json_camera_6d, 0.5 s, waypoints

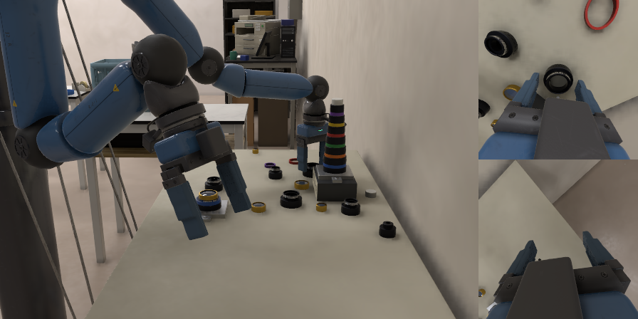R -27 76 673, 36 93 4, -56 25 -79, 94. L 218 14 1448, 1 95 30, 82 -18 55, 74. Base. Camera 480, -1 -95 -30
{"right": {"position": [-0.027, 0.076, 0.673], "rotation": [0.748, -0.262, -0.610, -0.557, 0.254, -0.791], "gripper": 0.094}, "left": {"position": [0.218, 0.014, 1.448], "rotation": [-0.578, -0.235, 0.782, 0.816, -0.183, 0.548], "gripper": 0.074}, "base": [0.000, 0.000, 0.000]}

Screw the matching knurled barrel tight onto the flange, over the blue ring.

{"right": {"position": [-0.027, 0.077, 0.673], "rotation": [0.748, -0.262, -0.610, -0.557, 0.254, -0.791], "gripper": 0.094}, "left": {"position": [0.219, 0.029, 1.453], "rotation": [-0.578, -0.234, 0.782, 0.816, -0.185, 0.548], "gripper": 0.074}, "base": [0.000, 0.000, 0.000]}
